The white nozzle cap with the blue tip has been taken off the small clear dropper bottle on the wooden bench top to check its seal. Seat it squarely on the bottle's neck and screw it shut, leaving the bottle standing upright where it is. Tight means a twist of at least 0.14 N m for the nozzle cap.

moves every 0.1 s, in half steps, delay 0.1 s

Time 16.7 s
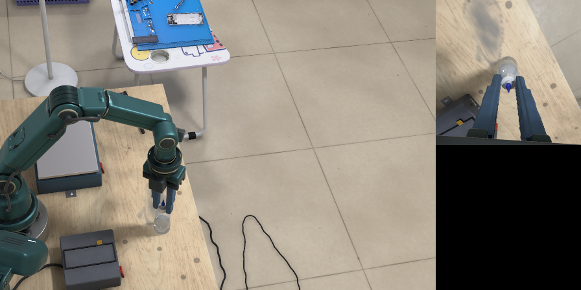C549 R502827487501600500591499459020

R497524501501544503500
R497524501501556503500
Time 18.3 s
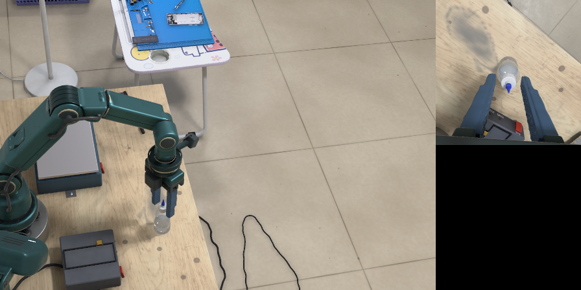C549 R502827487501600500569499428036

R500482500
R500462500500500500507
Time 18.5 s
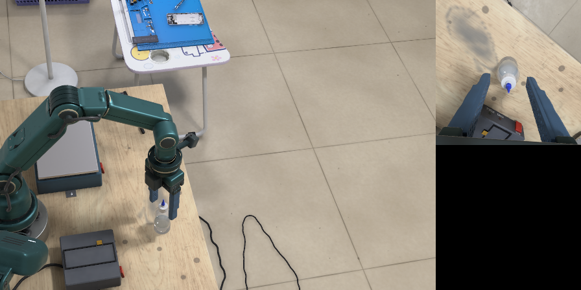C549 R502827487501600500569499428052

R500440500502500494500
R502428501503500485507
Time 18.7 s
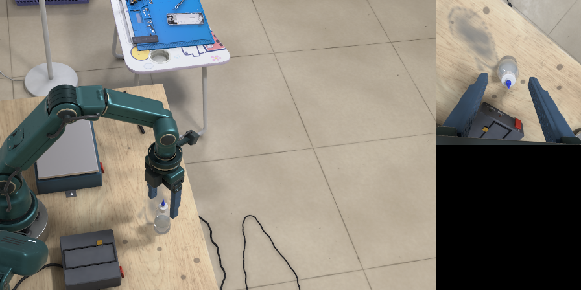C549 R502823487501600500569499428059

R500422500503500473500
R496420500501500465507
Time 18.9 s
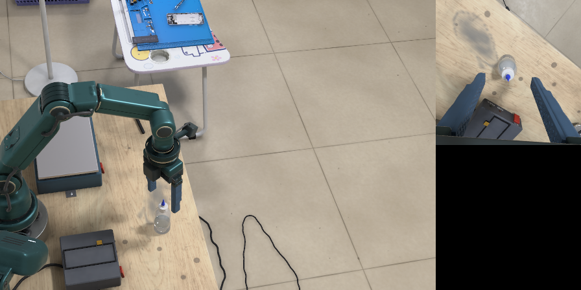C549 R502817487506600501569496428066

R487424499502500461500
R476430496503500459507
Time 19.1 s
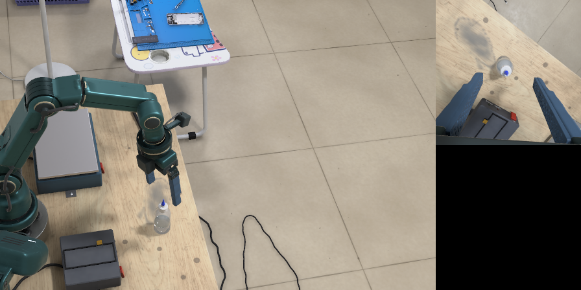C549 R502810487517599501568489428073

R471442498504500457500
R473456497503500459500
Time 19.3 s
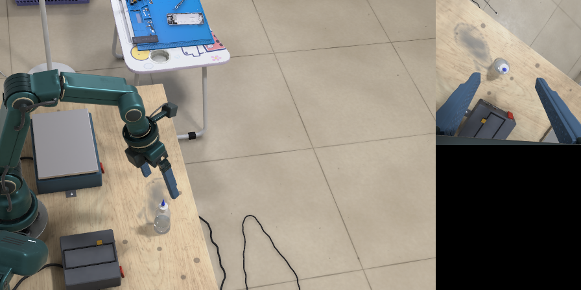C549 R500804487528596502567482428080

R479474499503500469500
hold
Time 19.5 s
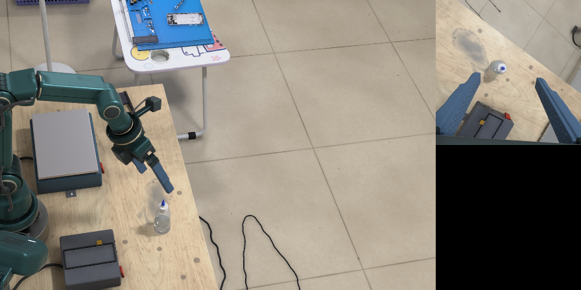C549 R497801486540592503564474427080

hold
hold
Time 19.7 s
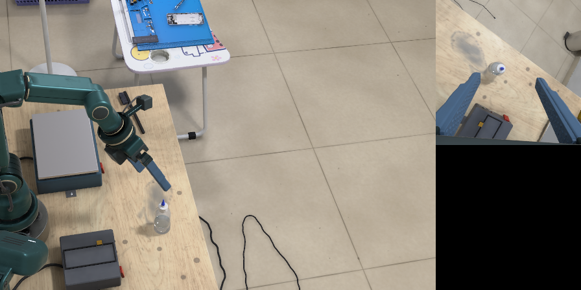C549 R496800486544590503563472427080

hold
hold
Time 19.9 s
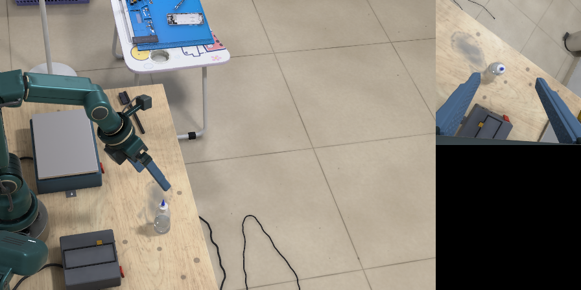C549 R496800486544590504563472427080

hold
hold
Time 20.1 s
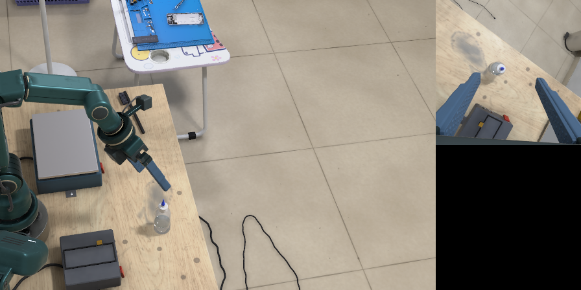C549 R496800486544590504563472427080

hold
hold
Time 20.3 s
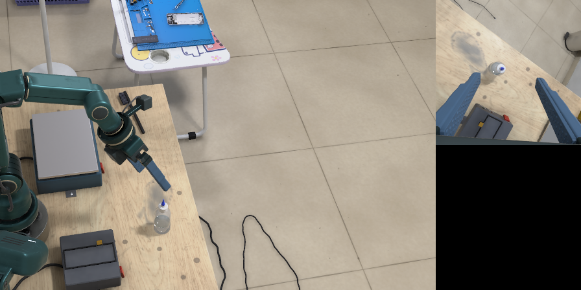C549 R496800486544590504563472427080

hold
hold
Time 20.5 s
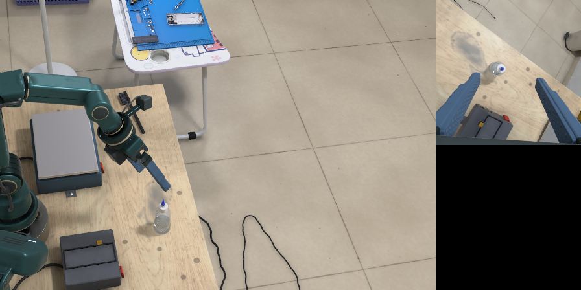C549 R496800486544590504563472427080

done
